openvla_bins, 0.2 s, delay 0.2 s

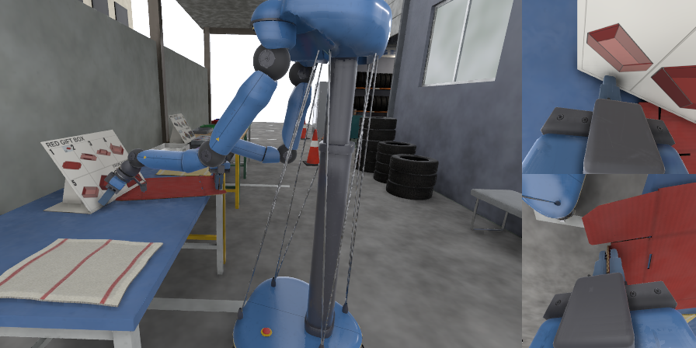R -207 61 1361, -8 97 24, -94 1 -35, 8. L -621 106 1095, -65 75 8, -18 -26 95, 0. Base. Camera 1232, 3 -97 -26

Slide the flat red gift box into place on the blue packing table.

128 128 128 128 128 128 15 128 128 128 128 128 128 0 128 128 128
